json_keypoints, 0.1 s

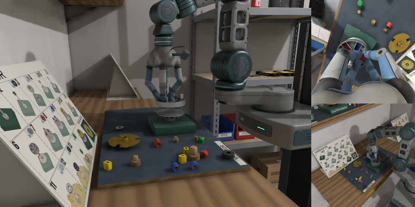R 489 -7 999, 0 0 -100, 95 -32 0, 16, tips 0 -17 157, 17 0 157, 0 18 158, -18 0 157. Base. Camera 693 725 1154, -23 -94 -24, -97 24 -2
{"arm": {"points": [488.4, -7.1, 1118.7, 471.8, -1.4, 998.6, 505.8, -12.8, 998.7], "thumb": [0.0, -17.0, 157.5], "index": [17.1, 0.0, 157.4], "middle": [0.0, 17.8, 157.8], "ring": [-18.2, 0.0, 157.3]}, "base": [0.0, 0.0, 0.000]}

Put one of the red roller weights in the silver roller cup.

{"arm": {"points": [488.0, -7.3, 1115.4, 478.4, -3.9, 995.4, 498.6, -10.7, 995.5], "thumb": [0.0, -12.6, 155.5], "index": [10.8, 0.0, 154.4], "middle": [0.0, 10.5, 154.5], "ring": [-12.7, 0.0, 154.8]}, "base": [0.1, 0.0, 0.000]}
